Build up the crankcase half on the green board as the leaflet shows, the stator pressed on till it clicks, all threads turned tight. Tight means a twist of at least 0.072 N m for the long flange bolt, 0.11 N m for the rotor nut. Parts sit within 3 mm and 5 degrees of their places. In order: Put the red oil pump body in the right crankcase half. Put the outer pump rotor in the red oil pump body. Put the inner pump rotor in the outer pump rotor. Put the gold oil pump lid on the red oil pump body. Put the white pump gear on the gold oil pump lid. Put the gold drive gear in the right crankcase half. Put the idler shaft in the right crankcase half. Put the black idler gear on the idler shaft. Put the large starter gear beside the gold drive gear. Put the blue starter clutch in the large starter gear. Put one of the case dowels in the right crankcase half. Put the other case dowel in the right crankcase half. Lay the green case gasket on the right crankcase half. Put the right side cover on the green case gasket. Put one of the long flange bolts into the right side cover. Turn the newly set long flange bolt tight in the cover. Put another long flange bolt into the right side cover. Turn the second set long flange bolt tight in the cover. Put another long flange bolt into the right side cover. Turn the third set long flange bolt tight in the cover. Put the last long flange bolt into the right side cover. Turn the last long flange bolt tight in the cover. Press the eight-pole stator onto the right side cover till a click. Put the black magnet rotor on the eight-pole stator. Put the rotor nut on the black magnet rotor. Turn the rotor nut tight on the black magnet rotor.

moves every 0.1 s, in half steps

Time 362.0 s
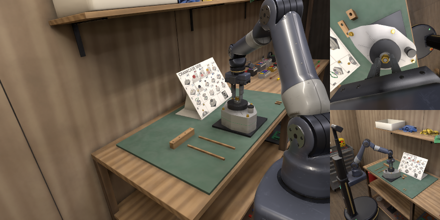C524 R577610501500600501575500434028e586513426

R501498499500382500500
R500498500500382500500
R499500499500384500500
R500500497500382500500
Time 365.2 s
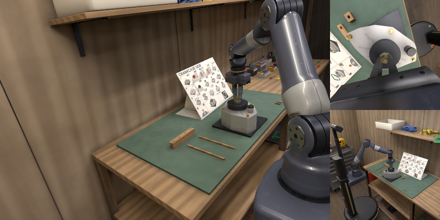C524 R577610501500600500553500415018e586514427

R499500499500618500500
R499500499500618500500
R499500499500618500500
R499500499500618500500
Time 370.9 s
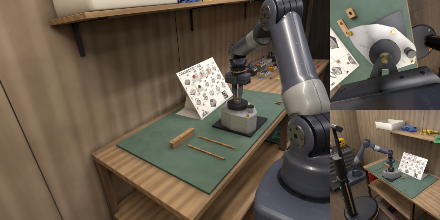C524 R577611501500600500560500420018e586514427

R499498499500584500500
R499498499501552501500
R499498499501526501500
hold
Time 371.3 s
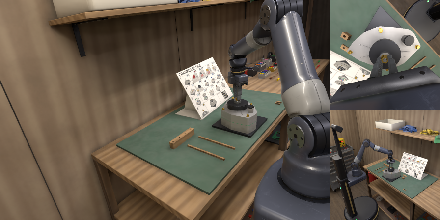C524 R577611501500600501522501402018e586514427

hold
R500498500500504500510
hold
hold
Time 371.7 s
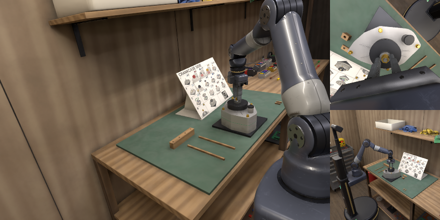C524 R577611501500600501520501402028e586514427

hold
R500496497
R500476497
R502452496500500500540
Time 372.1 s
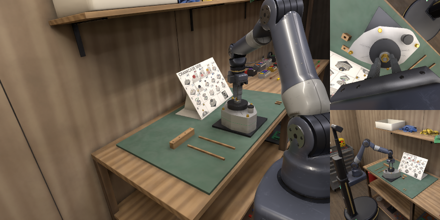C524 R577609501500600501520501402028e586513426

R504438483500496500540
R504436465500490500540
R507436435500482500540
R511436410500476500540
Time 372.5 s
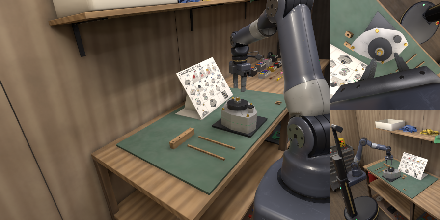C524 R577595493500600501527501404057e587507415

R512438402500474500540
R510444406500474500540
R509458428497480500535
R506472452497486500500
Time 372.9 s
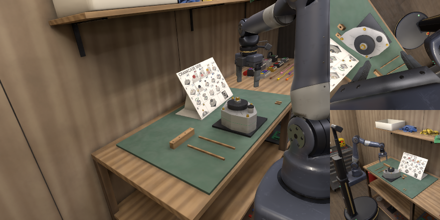C524 R580584475500600502543502410089e589500394

R503488476
R502496493500498500500
hold
hold
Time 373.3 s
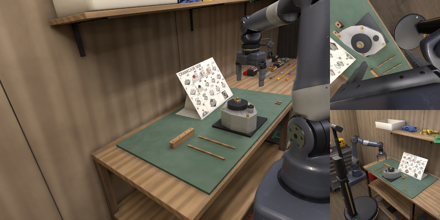C524 R580582471500600501547501412110e590499391

hold
hold
hold
R501500501
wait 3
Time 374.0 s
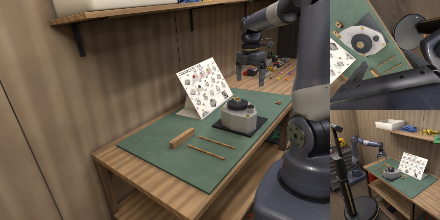C524 R580582471500600501547501412110e590499391

hold
hold
hold
hold
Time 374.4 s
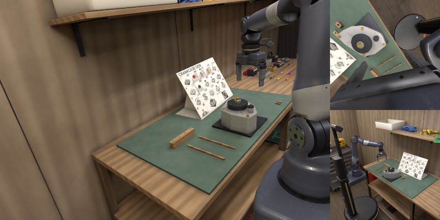C524 R580582471500600501547501412110e590499391

hold
hold
hold
hold
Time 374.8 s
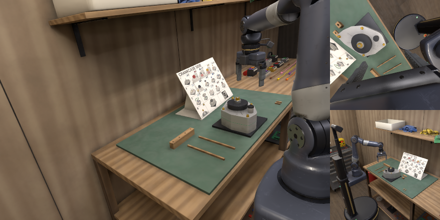C524 R580582471500600501547501412110e590499391

done
